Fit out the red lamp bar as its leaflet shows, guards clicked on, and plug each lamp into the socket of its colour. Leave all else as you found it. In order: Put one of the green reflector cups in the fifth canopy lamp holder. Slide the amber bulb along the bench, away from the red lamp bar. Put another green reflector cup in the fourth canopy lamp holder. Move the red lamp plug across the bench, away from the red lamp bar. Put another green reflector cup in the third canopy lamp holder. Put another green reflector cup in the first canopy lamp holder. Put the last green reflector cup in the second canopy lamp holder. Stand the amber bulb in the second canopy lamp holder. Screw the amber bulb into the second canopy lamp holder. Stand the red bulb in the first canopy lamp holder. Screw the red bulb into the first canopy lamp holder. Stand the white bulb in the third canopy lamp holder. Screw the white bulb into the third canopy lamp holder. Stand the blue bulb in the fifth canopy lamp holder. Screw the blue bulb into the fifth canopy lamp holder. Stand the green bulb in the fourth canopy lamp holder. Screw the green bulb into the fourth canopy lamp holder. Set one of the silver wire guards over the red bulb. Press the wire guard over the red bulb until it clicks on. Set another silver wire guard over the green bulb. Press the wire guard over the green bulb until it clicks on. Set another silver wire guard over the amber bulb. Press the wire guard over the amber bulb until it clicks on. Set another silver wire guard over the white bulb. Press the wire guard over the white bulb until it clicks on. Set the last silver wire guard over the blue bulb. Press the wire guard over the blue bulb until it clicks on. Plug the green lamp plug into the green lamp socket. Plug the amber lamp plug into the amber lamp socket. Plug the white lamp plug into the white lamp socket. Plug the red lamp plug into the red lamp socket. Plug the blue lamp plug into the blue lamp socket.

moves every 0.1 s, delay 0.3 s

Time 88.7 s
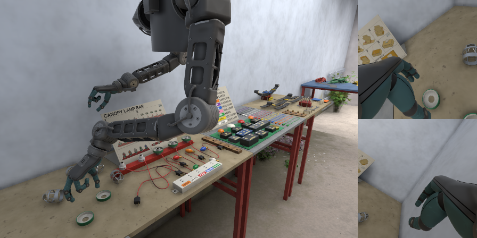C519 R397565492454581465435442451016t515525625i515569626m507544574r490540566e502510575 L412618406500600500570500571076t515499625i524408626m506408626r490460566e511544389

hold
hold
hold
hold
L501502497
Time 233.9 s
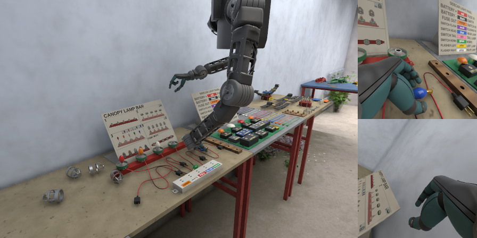C519 R489565598443581487421442482016t515525625i515569626m507544574r490540566e618510631 L530642532561570537551500414042t514482624i524425625m506425625r490459566e554543451

hold
Lt501488500i500511500m499510501
Lm499511500
Lt500489500i500512500m499512500
Lt500499500i500501500m499502499
Lt500494498i499503499m499504498r500500499
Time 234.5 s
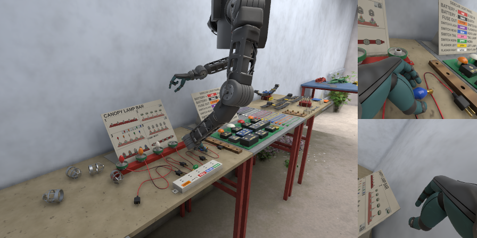C519 R489565598443581487421442482016t515525625i515569626m507544574r490540566e617510631 L530642532561570537551500414039t515480624i524427625m507426625r490459566e554543451

Lt501488496i499505498m499506497r500500497
R500500500 Lt501485495i499508497m499509497
Lt501487496i499508498r500500497
Lr500500497
hold
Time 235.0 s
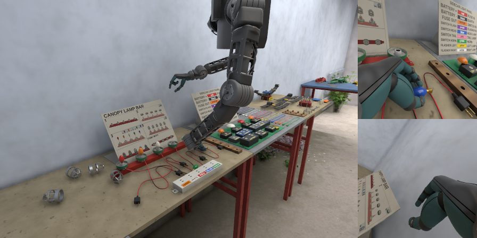C519 R489565598443581487421442482016t515525625i515569626m507544574r490540566e617510631 L530642532561570537551500414020t515470623i524436625m506434624r490459565e554543451

Lt501487496r500500497
Li499508498r500499497
hold
hold
L501499498r500499498
L501496498
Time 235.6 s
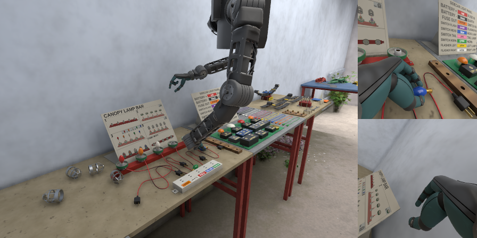C519 R489565598443581487421442482016t515525625i515569626m507544574r490540566e617510631 L530642532561570537551500414018t515469623i524437625m506435624r490459559e554543451

L501491498
L500485500500500501500t501491498i499505498m500505499r500499499
L499480501498501504500
L498477503496503507500e495490474
L496474506493505512500i499504499m500504499
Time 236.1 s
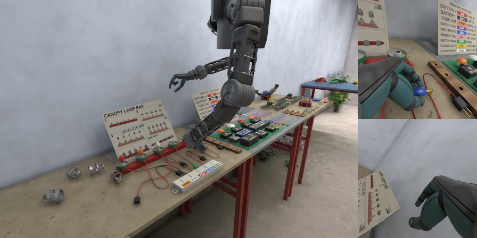C519 R489565598443581487421442482016t515525625i515569626m507544574r490540566e617510631 L530640531561570537551500414018t515469623i524437625m506435624r490458556e554543449

L495474508491506517500t501488497i499505499m500505499
L495476510490507521500t501489497i499504499e484487480
L495479511490508522500i499505499m500505498
L493481513490509524500t501490497
L492483514490509527500t501491498
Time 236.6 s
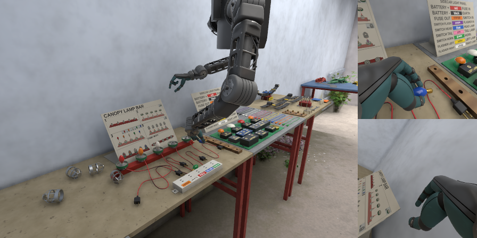C519 R489565598443581487421442482016t515525625i515569626m507544574r490540566e617510631 L528628533548584524545500411019t515470624i524437625m506435625r490457556e551538437

L490485516490510530500
L488486517491510532500t501490497
L486488518491510533500
L486491518492511534500t501489496
L485494518493511534500t501487496i499506498m500506498
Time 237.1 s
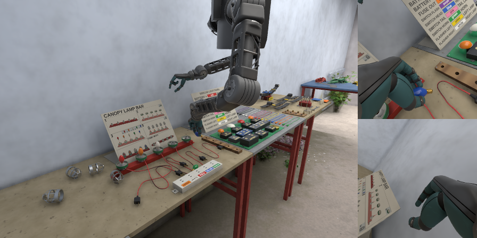C519 R489565598443581487421442482016t515525625i515569626m507544574r490540566e617510631 L523620539507600503530500405019t515470624i523437625m506436625r490457556e554538436

L485497517495511534500
L485500516496510532500
L487503514497508528500t501486496i499507498
L489504511498506522500i499506498
L493503508499505516500t500488497
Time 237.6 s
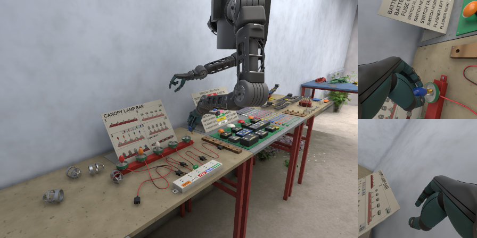C519 R489565598443581487421442482016t515525625i515569626m507544574r490540566e617510631 L513616548452588494512501401018t515470624i523437625m506436625r490457556e565542445

L496502504500503510500t500491498i500504499m500504499
L498501502500502505500
hold
Lt501489497i499505499m500506498
hold
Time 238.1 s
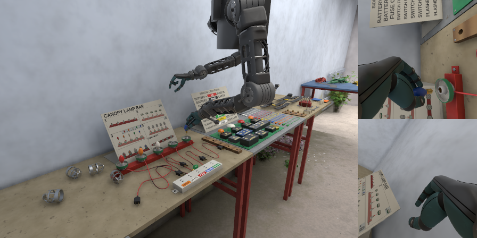C519 R489565598443581487421442482016t515525625i515569626m507544574r490540566e617510631 L509617552428570497504500400019t514470624i524437625m506435625r490457556e575544453

hold
L499502500500499501500
L499506500501499502500
L500511500501500502500
L500515499501500503500
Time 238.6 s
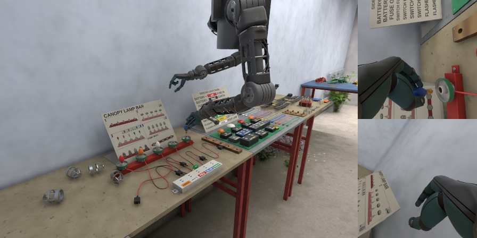C519 R489565598443581487421442482016t515525625i515569626m507544574r490540566e617510631 L508617552428569498503500400019t515470624i524437625m506435625r490457556e575544454

L499516499
L501515500501500501500
L500510500
L500507500
L499504500
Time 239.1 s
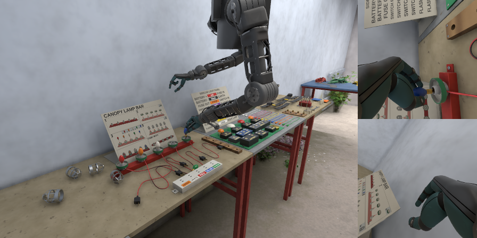C519 R489565598443581487421442482016t515525625i515569626m507544574r490540566e617510631 L508623552425566498504501400019t515470624i524437625m506435625r490457556e580544459

Le496501499
Lt501487497i499506498m500506498
L498500500t502486496m500507497
Lt502484496i499507498m499508497
Lt501489497i499505498m500505498
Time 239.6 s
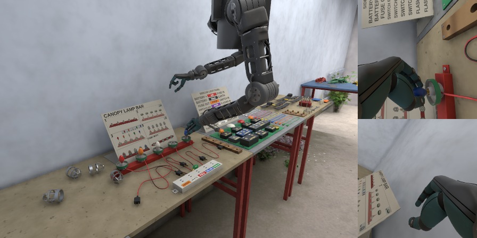C519 R489565598443581487421442482016t515525625i515569626m507544574r490540566e617510631 L509625552425566499503502400019t514470624i524438625m506436625r490457556e582544462

Lt500497500i500501500m500501500
Lt500502500i500498500m500498500
Lt500504500i500496500m500496500
Lt500507500i500492500m500493500r500501501
Lt500511500i500487500m500489500r500502505
Lt501508500i500491500m500493500r500501505
Lr500501505
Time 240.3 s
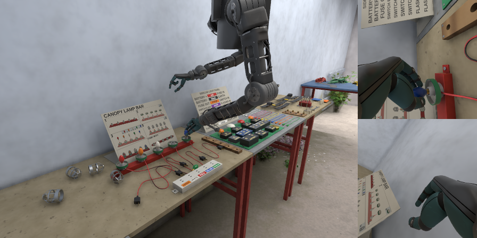C519 R489565598443581487421442482016t515525625i515569626m507544574r490540566e617510631 L508626552425566498504502400024t514473624i524435625m506433625r490457556e581544461

Lr500501505
Lr500501505
L500499500
L500497500
L500494500
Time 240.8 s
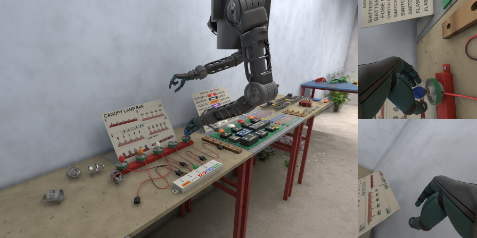C519 R489565598443581487421442482016t515525625i515569626m507544574r490540566e617510631 L508625552425566498504502400042t515482624i524425625m506425625r490459563e581545461

L500490500
L500485500
L500480500
L500478499
L500480499
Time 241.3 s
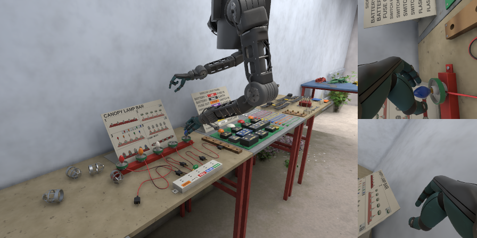C519 R489565598443581487421442482016t515525625i515569626m507544574r490540566e617510631 L508622552425566498504502400043t515482624i524425625m506425625r490459566e581544460

L501484500
L500489501
L500493501
hold
L500499499
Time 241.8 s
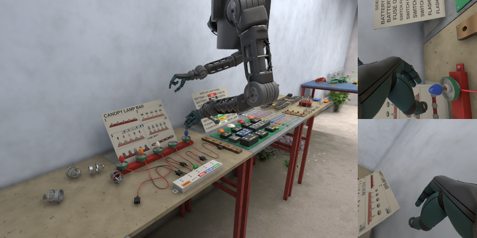C519 R489565598443581487421442482016t515525625i515569626m507544574r490540566e617510631 L508613552425566499504502400043t515482624i524425625m506425625r490459566e578544453

hold
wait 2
B495497500
B485488500
L502500501 B472477500
B462469500
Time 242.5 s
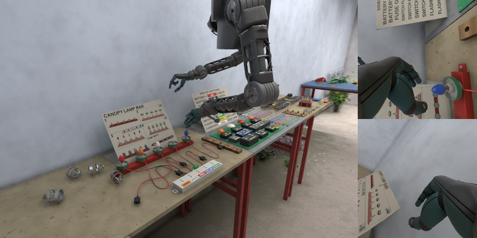C519 R489565598443581487421442482016t515525625i515569626m507544574r490540566e617510631 L508612552425566498504502400043t515482624i524425625m506425625r490459566e578543452

B460467500
B465470500
B477480500
hold
hold
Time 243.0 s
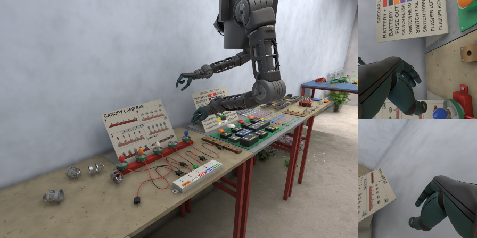C519 R502565610443581487421442482016t515525625i515569626m507544574r490540566e630510642 L522612564425566499503502400043t515482624i524425625m506425625r490459566e591543464

hold
hold
hold
hold
hold
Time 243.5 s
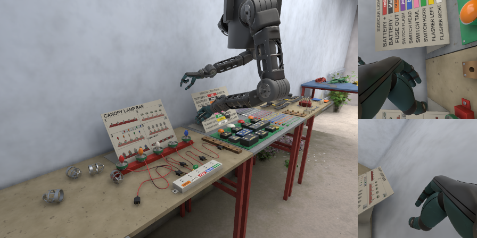C519 R507565615443581487421442482016t515525625i515569626m507544574r490540566e636510648 L526612569425566498504502400043t515482624i524425625m506425625r490459566e596543469

hold
L499499499500497498500
L497499498500494496500
L494497498500488493500
L491497497500483490500
L488495495500477487500
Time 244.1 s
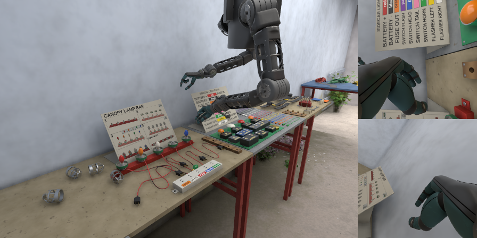C519 R507565615443581487421442482016t515525625i515569626m507544574r490540566e636510647 L526612569425567498505502400043t515482624i524425625m506425625r490459566e596543469

L484495492501473484500
L482495491503470482500
L481497490505468482500
L481498488507468482500e501502529
L481499487508469483500e488503518
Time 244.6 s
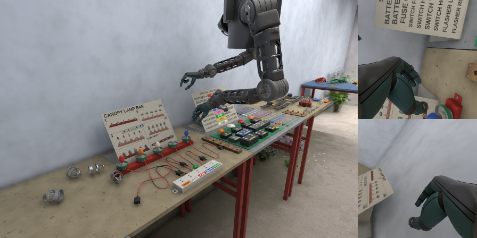C519 R508565615443581487421442482016t515525625i515569626m507544574r490540566e636510647 L522610565443579477536499407043t515482624i524425625m506425625r490459566e599545477

L480500485510469484500e476504504
L480500485511469485500e469504496
L481502485512470486500e471503491
L483503486513472488500e476502491
L486504487512476491500e481501488
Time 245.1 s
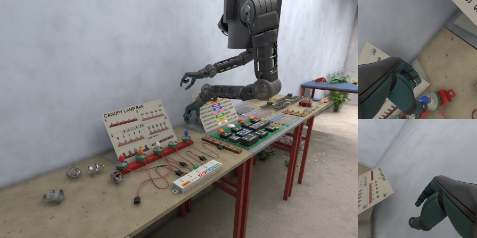C519 R508565615443581487421442482016t515525625i515569626m507544574r490540566e636510647 L515610559486594470578492438043t515482624i524425625m506425625r490459566e596546488

L489503489510481493500e483500486
L492502493508487496500e489499490
L495501495505491497500e497499496
Le501500500
hold
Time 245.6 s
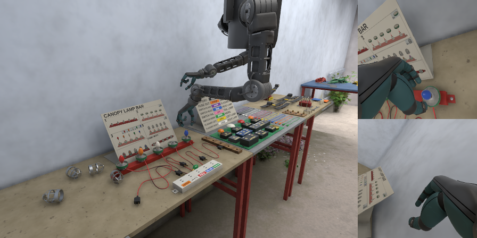C519 R508565615443581487421442482016t515525625i515569626m507544574r490540566e636510648 L508612553514599491596484476043t515482624i524425625m506425625r490459566e584547483

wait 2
Lt500498500m500501500
Lt500492499i500503499m500503499r500500499
Lt500497500i500501500m500501500r500501500
Lt500492499i500504500m500504500r500500499
L500502500500498499500t500499500i500500501m500500501r500500501
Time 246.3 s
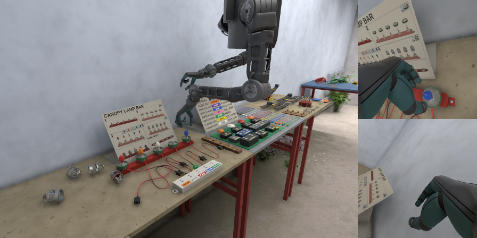C519 R508565615443581487421442482016t515525625i515569626m507544574r490540566e636510648 L507612552517598496597483483042t515482624i524425625m506425625r490459566e583547481

L499506500500494498500t500503501e497500504
L499512500500487496500t500505501e491500506
L498519500500480494500e491501514
L498523499500475492500e494501523
L498525500501473491500
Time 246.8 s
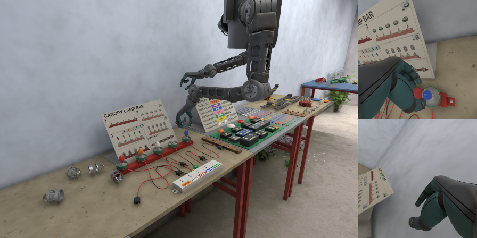C519 R508565615443581487421442482016t515525625i515569626m507544574r490540566e636510648 L507613552518598497597481486034t515476624i524427625m506427625r490460566e583547482

L498521499501476492500
L498516499501483494500
L499509499501490497500
hold
hold
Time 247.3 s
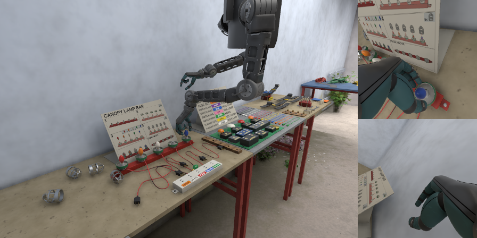C519 R508565615443581487421442482016t515525625i515569626m507544574r490540566e636510647 L507623552530595508592469524038t515480624i524427626m506427625r490460566e580547493

hold
L500499500499501500500t500494500i500505500m500505500
hold
Li500506500m500505500
Lt500495500i500506500m500505500
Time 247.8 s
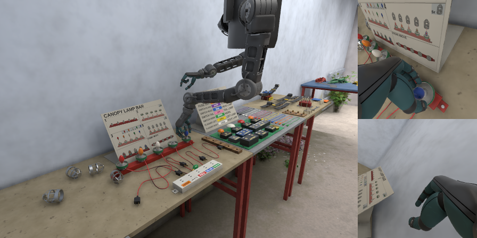C519 R508565615443581487421442482016t515525625i515569626m507544574r490540566e636510647 L506626552532594512589466532038t515480624i524427626m506427625r490460566e580547495

Lt499500500i500506500m500505500
Lt500501500i500506500m500505500
L500500500500502500500i500506500m500505500
L500500501500506500500i500506500m500505500
L500500502500518500500i500501500m500503500
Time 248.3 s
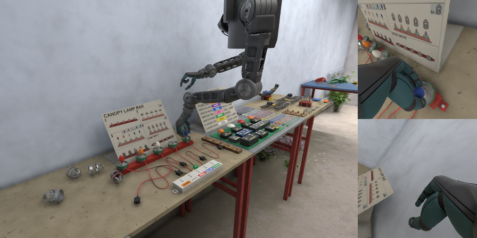C519 R508565615443581487421442482016t515525625i515569626m507544574r490540566e636510648 L507625552532594511589466531024t515474625i524435626m506435625r490460566e579547495

L501500503500531500500t500491498i499504498m500503498r500500499
L502500503500545500500t501483496i498508497m500506497r500500497
L502500504500553500500t501481495i498510496m499507496
L502500504500557499500t500487497i499509497r500500497
L503500503500558499500t500488497r500500497e464492475
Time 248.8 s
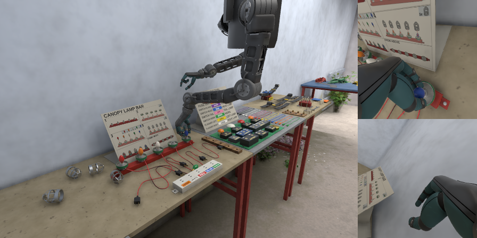C519 R507565615443581487421442482016t515525625i515569626m507544574r490540566e636510648 L506625552534594503594466510021t515475625i524439626m506439626r490460566e577547491

L503500502501559499500
L504500501501559499500r500500497
L504500501500558499500t501486496i498509497r500500497
L505500500500558499500t501484496i497510497m500508497
L505500499500558499500t501482494i497511496m500509496r500499497
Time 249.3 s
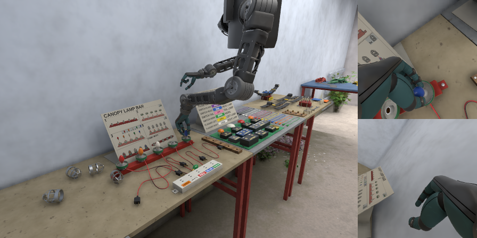C519 R507565615443581487421442482016t515525625i515569626m507544574r490540566e636510647 L507626553522594473562466429018t515472624i525440625m505439625r490459561e562544479

L505500498500558499500t500488497i498508498m501506498
L504500498500558499500t501487496i499509497m501507497
L504500497500559499500t501488497r500499499
L504500496500559499500t501485496i498510497m500508497
L503500495500559499500t501487496i498508497m500507497r500499499
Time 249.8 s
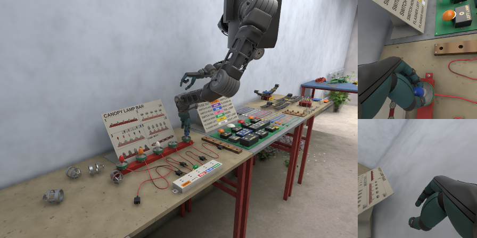C519 R507565615443581487421442482016t515525625i515569626m507544574r490540566e636510647 L507625553489594467473465410017t515471624i524439626m505439625r490459557e546538478

L502500495500558499500t501485496i498509497m500508497
L501500495500558499500t502483494i498510496m500508496
L501500495500558499500t502481494
L500500495500558500500
L499499495500556500500
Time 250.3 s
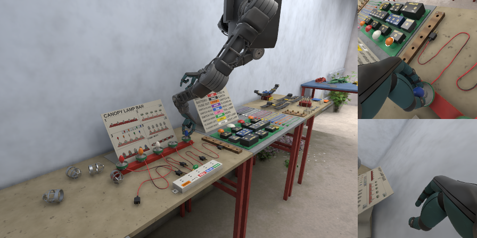C519 R507565615443581487421442482016t515525625i515569626m507544574r490540566e636510647 L507626553466594491409465476018t515472624i524440625m506439625r490457556e536532484

L499499496500552500500
L499499497499541500500
L500499497499528500500
L501499498500514500500
hold
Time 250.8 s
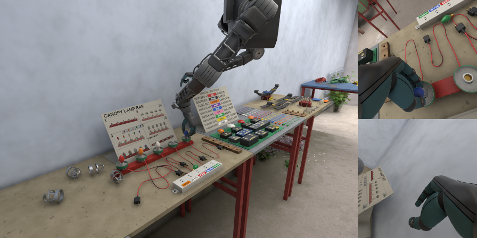C519 R507565615443581487421442482016t515525625i515569626m507544574r490540566e636510647 L507626552474594522429466561017t515473624i524441625m506440625r490457556e530528488

hold
L501499499500498500500t501485496i499507498m500505498
L502499499500493500500t500495499i500502499m500502499
L502499499500481500500t500501500i500499500m500499500
L502499500500468500500t500503500i500497500m500497500
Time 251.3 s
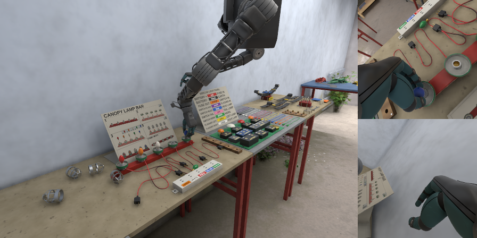C519 R507565615443581487421442482016t515525625i515569626m507544574r490540566e636510648 L507626552480594528447466578017t516473624i524441625m506440625r490457556e528526488

L502499502500455500500t501504500i500495500m500495500e508507497
L502499504500446501500t501506500i500488500m500489500r500502504
L501500504500442501500i500490500m500491500r500503506
L501500504500441501500t500501500r500502508
L500500504500442500500t500498500
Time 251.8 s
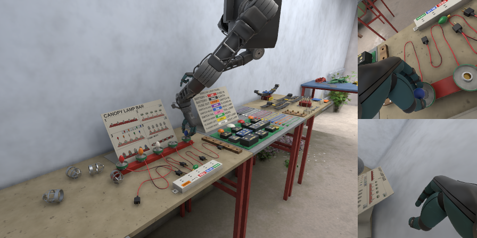C519 R508565615443581487421442482016t515525625i515569626m507544574r490540566e636510648 L508625552471594518421466552025t515477624i524438625m506437625r490457556e531528487

L499500504500442500500r500500504
L498500504500442500500
L497499504500442501500r500500502
L497499503500442501500
L497500503500442501500
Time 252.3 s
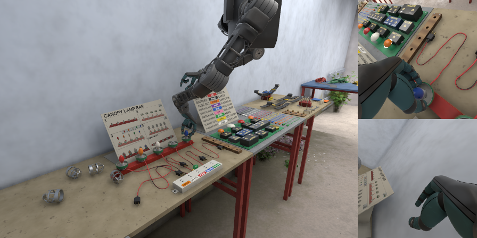C519 R507565615443581487421442482016t515525625i515569626m507544574r490540566e636510648 L508625552469594485415466461036t515479624i524428625m506428625r490460564e538533483

L497500501500441500500
L497500501500441500500
L497500500500442500500
L497500500500442501500
L496499499500442501500e531511507
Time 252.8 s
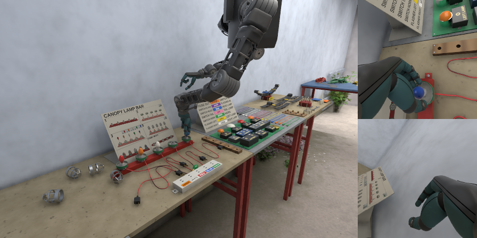C519 R508565615443581487421442482016t515525625i515569626m507544574r490540566e636510648 L507625553495594466488465407036t515479624i524428625m506428625r490460566e549539478

L497499499499442501500e531510512
L497499498499442500500
L499500499500442500500
L499500497500443501500
L500500497499447501500
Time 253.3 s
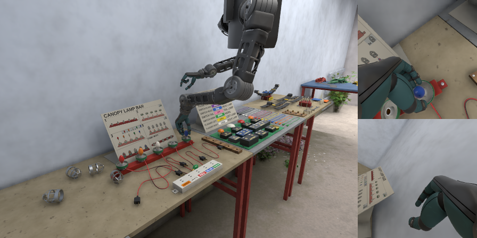C519 R508565615443581487421442482016t515525625i515569626m507544574r490540566e636510648 L506625552526594478572466440036t515479624i524428625m506428625r490460566e564544480

L500499498499459500500
L500500500500473500500
L500500500500487500500
hold
L501500500499499500500
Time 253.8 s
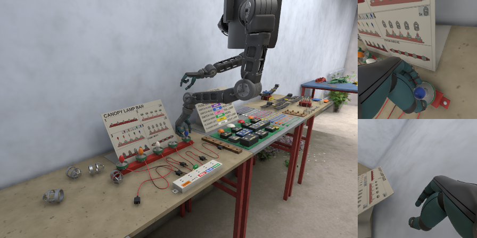C519 R508565615443581487421442482016t515525625i515569626m507544574r490540566e636510648 L507625552533594507592466520036t515479624i524428625m506428625r490460566e578547493

hold
hold
hold
Lt500495500i500505500m500504500
hold
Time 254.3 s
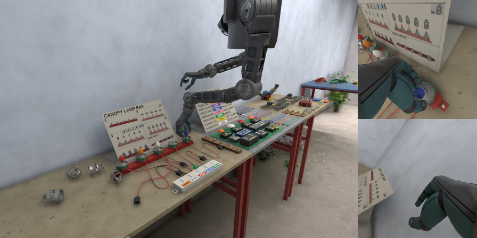C519 R508565615443581487421442482016t515525625i515569626m507544574r490540566e636510648 L507625552532594511589466532036t515479624i524428625m506428625r490460566e579547495

Lt500495500
Lt499496500i500505500m500504500
Lt499496500i500505500m500504500
Lt500499500m500504500
Lt500501500i499505500m500504501
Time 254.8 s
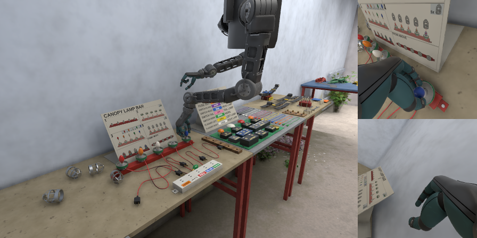C519 R508565615443581487421442482016t515525625i515569626m507544574r490540566e636510648 L507625552532594511589466532027t516474624i524433625m506432625r490460566e579547495

Li499503500m500504500
Lt500493498i499502499m500501499
Lt501485496i499504498m500503498r500500498
Lt502478493i499508497m499506496r500500497
Li499509497m499508497
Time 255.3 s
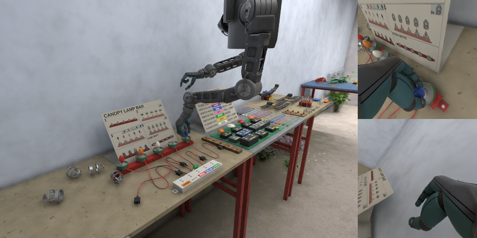C519 R507565615443581487421442482016t515525625i515569626m507544574r490540566e636510648 L506625552532594511589466532022t515474625i524438626m506437626r490460566e579547495

Lt502481494r500500497
Lm500508497r500500497
Li498509497
Lr500500497
L499499500500504500500
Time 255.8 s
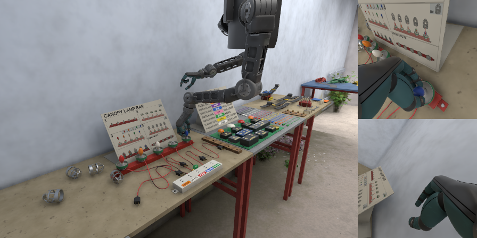C519 R508565615443581487421442482016t515525625i515569626m507544574r490540566e636510648 L507625552532594511589466532018t515471624i524438625m506437625r490460562e579547495

L499499500500511500500r500499497
L499499501500524500500e489500484
L499499502500537500500
L499500503501548500500t500481494r500499498
L500500504501553499500
